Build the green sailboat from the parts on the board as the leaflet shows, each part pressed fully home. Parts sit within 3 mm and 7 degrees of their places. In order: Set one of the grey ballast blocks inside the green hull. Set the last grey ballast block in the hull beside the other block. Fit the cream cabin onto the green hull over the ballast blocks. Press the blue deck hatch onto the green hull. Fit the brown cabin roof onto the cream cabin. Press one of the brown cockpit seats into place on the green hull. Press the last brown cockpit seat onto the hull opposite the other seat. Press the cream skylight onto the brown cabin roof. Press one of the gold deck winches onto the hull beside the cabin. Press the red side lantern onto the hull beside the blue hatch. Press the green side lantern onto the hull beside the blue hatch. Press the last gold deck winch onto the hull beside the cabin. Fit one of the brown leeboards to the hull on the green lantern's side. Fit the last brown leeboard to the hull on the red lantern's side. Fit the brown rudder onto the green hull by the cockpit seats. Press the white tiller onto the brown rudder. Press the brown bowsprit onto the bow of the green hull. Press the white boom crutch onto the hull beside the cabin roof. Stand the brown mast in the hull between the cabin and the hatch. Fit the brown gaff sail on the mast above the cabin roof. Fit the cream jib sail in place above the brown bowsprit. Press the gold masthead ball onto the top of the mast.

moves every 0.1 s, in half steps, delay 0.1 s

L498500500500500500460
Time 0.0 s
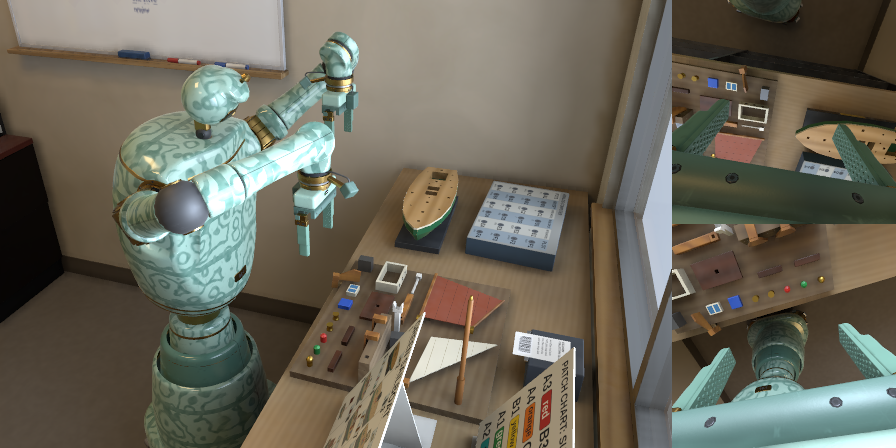C530 R488669530500600500463500407110e433624484 L499648616500600501538500593110e498620684

R494494501 L498500500500500500460
R484488501 L500498500500500500460
R469478500 L500498502500500500468
R457470499
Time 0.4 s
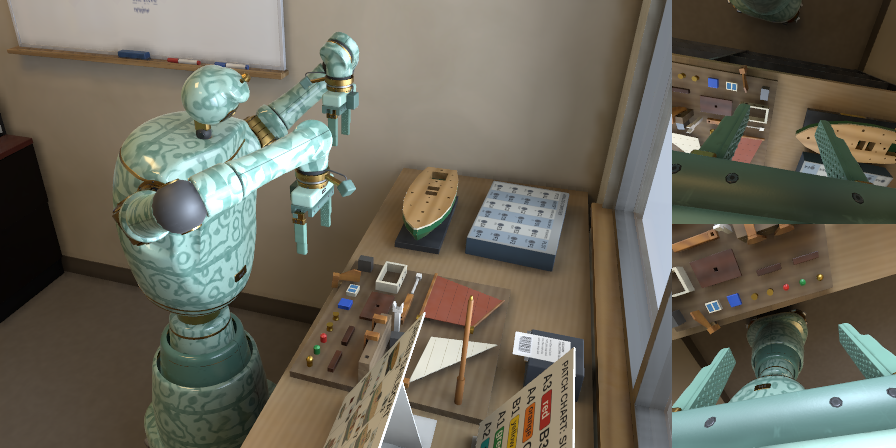C530 R485667530500600500463500407110e431623483 L499648616500600501538500593041e498620684

R445460501
R434450501
R424442501
R416438501
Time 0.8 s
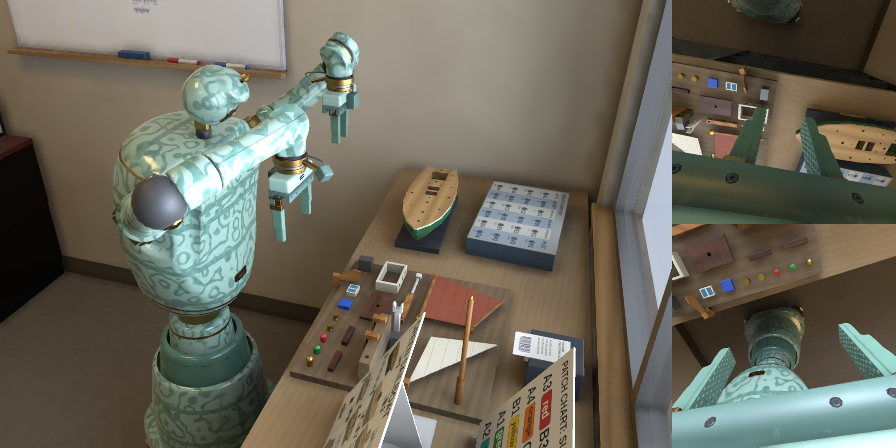C530 R474659530501600500463501407110e424620482 L499648616499600501538500593038e498620684

R418440502
R424444501
R434452501
R443458501
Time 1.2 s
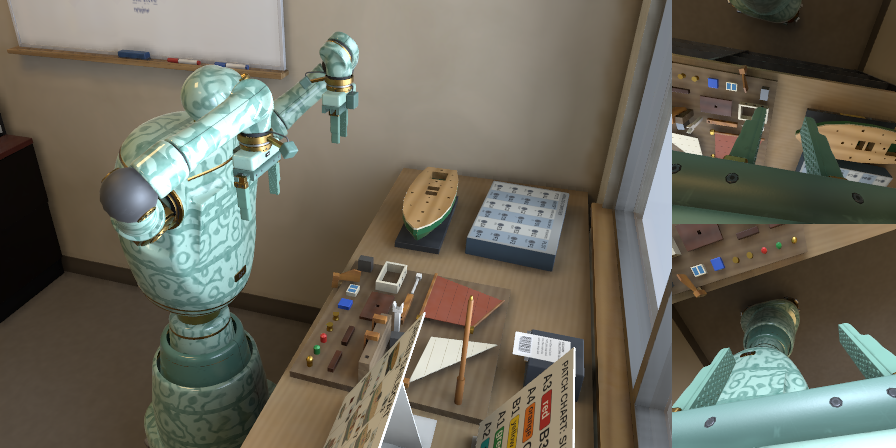C530 R458647530501600501462501407110e413616480 L499648616500600501538500593038e498620684

R455466501
R465474501
R477482501
hold
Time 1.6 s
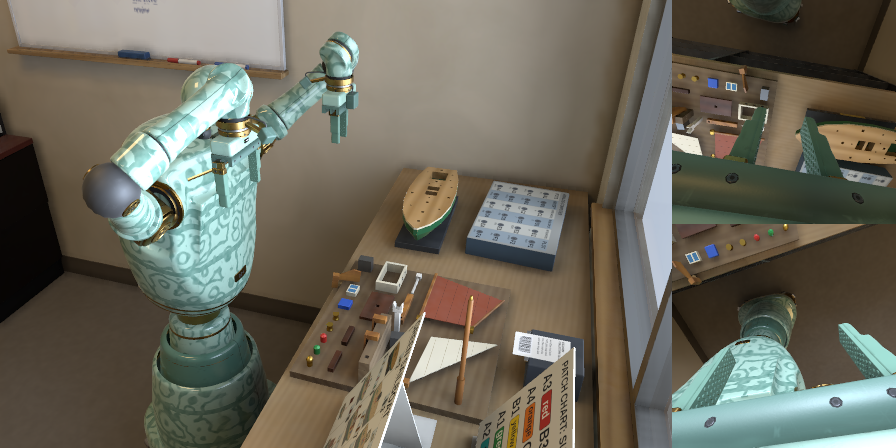C530 R449640530501600501463501407110e405613480 L499648616500600501538500593038e498620684

hold
hold
R498498500 L498498500
R496486501498500500500e506494499 L496486501e491482502
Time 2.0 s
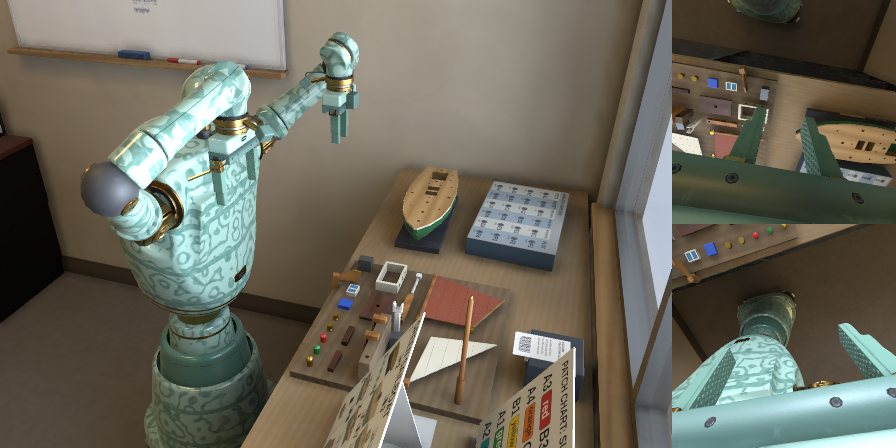C530 R449640530500600501463501407110e405613480 L499648616500600501538500593038e498620684

R496470501e509482498 L496468501e485464505
R495460503e506470499 L496458501e483452505
R498464502e502470500 L498464502e487456502
R502476498e502480500 L502478498e492472500
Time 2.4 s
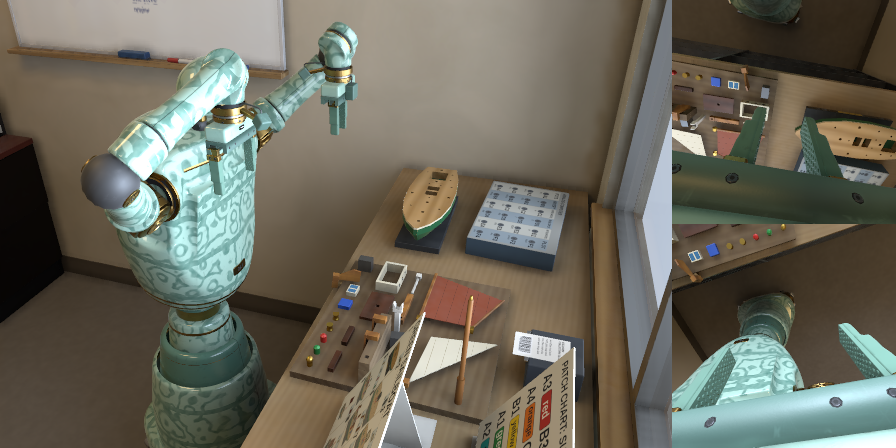C530 R448633531501600500463500407110e406608480 L498641617500600500538500593038e495611685

R507492497
R504500499
hold
hold
